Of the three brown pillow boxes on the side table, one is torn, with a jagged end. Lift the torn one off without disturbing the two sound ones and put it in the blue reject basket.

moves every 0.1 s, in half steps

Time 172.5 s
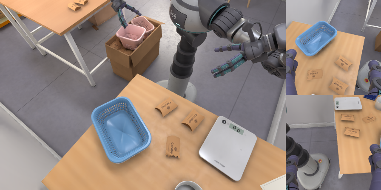C559 R489602399564559452443496418083t500450596i508549597m492549597e493558461 L548581320425564517532514594083t500550596i508451597m492451597e608597332

hold
R500504500 L500504500
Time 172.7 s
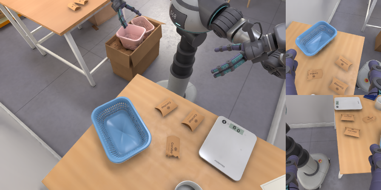C559 R489602399564559452443496418083t500450596i508549597m492549597e493558461 L548581320425564517532514594083t500550596i508451597m492451597e608597332

R500514500e500516500 L500514500e500516500
R500528500e501532501 L500528500e499530499
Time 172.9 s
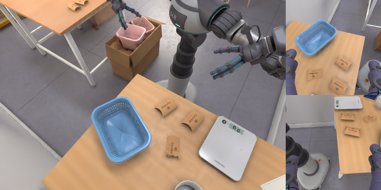C559 R489605399564559452443496418083t500450596i508549597m492549597e493559461 L548584320425564517532514594083t500550596i508451597m492451597e608599332

R500540500e500542500 L500540500e500542500
R501550501e497544500 L500550500e504548501
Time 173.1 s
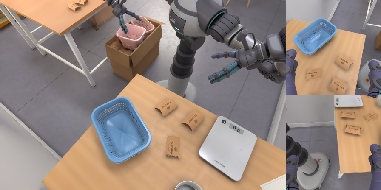C559 R489609399564559452443496418083t500450596i508549597m492549597e493564461 L548587320425564517532514594083t500550596i508451597m492451597e608603332

R501550501e497544500 L501550501e504548501
R500546500e499542499 L501546501e501546501
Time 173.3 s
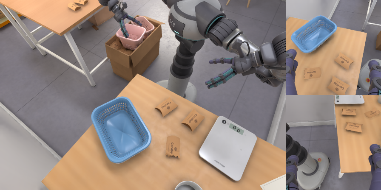C559 R489616399564559452443496418083t500450596i508549597m492549597e493569461 L548594320425564517532514594083t500550596i508451597m492451597e609609333

R500542500e500540500 L500542500e500542500
R500538500e500540500 L500538500e500538500
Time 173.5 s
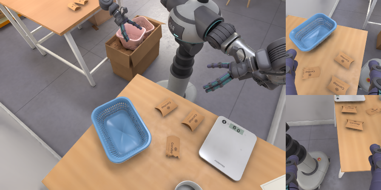C559 R489619399564559452443496418083t500450596i508549597m492549597e493573461 L548598320425564517532514594083t500550596i508451597m492451597e609614333

R500536500e501540501 L500536500e500538500
R500540500e500540500 L500540500e500540500
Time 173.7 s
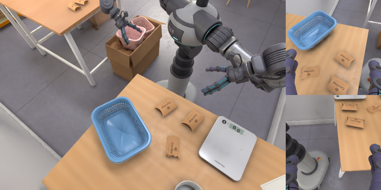C559 R489625399564559452443496418083t500450596i508549597m492549597e493578461 L548603320425564517532514594083t500550596i508451597m492451597e609618333

R500538500e500538500 L500538500e500540500
R500536500e500538500 L500536500e500538500
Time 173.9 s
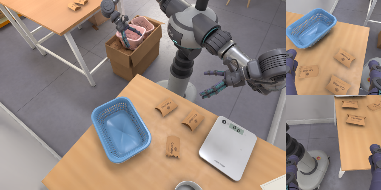C559 R489628399564559452443496418083t500450596i508549597m492549597e493582461 L548606320425564517532514594083t500550596i508451597m492451597e609622333

R500530500e503536500 L501530501e497534500
R500520500e504530501 L501520501e494526497
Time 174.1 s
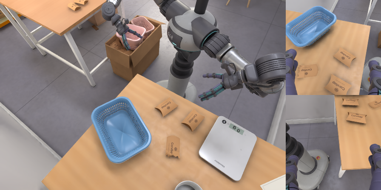C559 R489632399564559452443496418083t500450596i508549597m492549597e493586461 L548611320425564517532514594083t500550596i508451597m492451597e608626332

L500508500
hold
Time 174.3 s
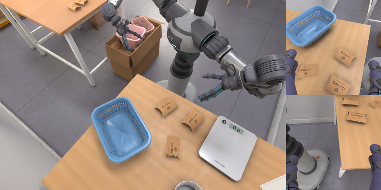C559 R489632399564559452443495418083t500450596i508549597m492549597e493588461 L548611320425564517532514594083t500550596i508451597m492451597e608627332

hold
hold
hold
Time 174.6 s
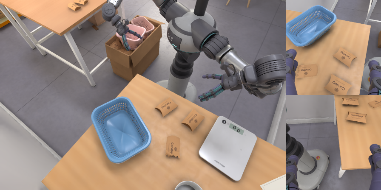C559 R489632399564559452443496418083t500450596i508549597m492549597e493588461 L548611320425564517532514594083t500550596i508451597m492451597e608627332

L497506494
L491516486501498499500
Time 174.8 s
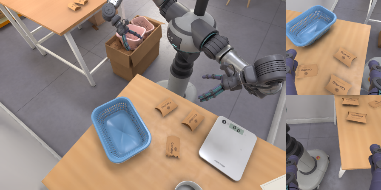C559 R489632399564559452443496418083t500450596i508549597m492549597e493588461 L548612319425564517532514594083t500550596i508451597m492451597e608627332

L484526476504490493500
L481534471508484488500
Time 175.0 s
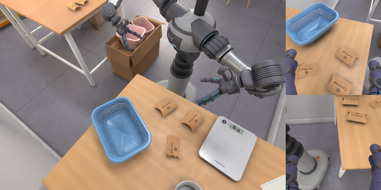C559 R489632399564559452443496418083t500450596i508549597m492549597e493588461 L546614317426566515530512595083t500550596i508451597m492451597e608628332

L482534469511478486500
L484532471512474484500
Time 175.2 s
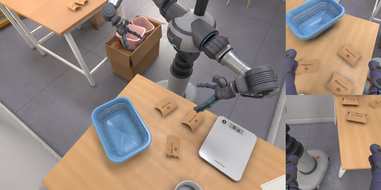C559 R489632399564559452443496418083t500450596i508549597m492549597e493588461 L544618313429569512523506597083t500550596i508451597m492451597e607627332

L484528474512470481500
L485526478512468481500
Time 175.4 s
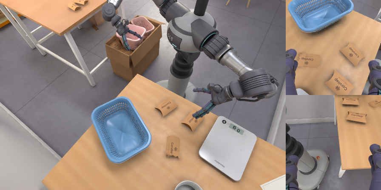C559 R489632399564559452443496418083t500450596i508549597m492549597e493588461 L542622310432573508512500599083t500550596i508451597m492451597e606626331

L487524479512468484500
L487524479511468486500
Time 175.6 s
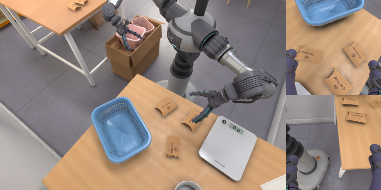C559 R489632399564559452443496418083t500450596i508549597m492549597e493588461 L541624308437577504500495600083t500550596i508451597m492451597e604625331

L487524479509466484500
L487526479509466484500
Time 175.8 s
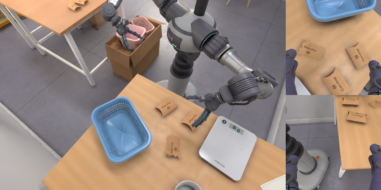C559 R489632399564559452443496418083t500450596i508549597m492549597e493588461 L539627305441581499486492599083t500550596i508451597m492451597e603624330

L488526481508466486500
L487526482507466487500
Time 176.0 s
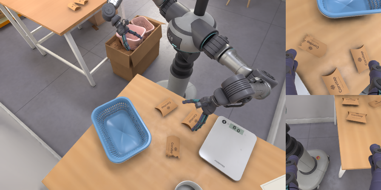C559 R489632399564559452443496418083t500450596i508549597m492549597e493588461 L538630303446584494473490596083t500550596i508451597m492451597e602623330

L487526482507466487500
L488526481508466488500
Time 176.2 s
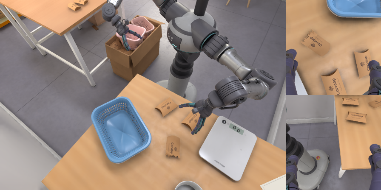C559 R489632399564559452443496418083t500450596i508549597m492549597e493588461 L536633301452587490461489591083t500550596i508451597m492451597e600622329

L488526481507464490500
L488528481504464490500
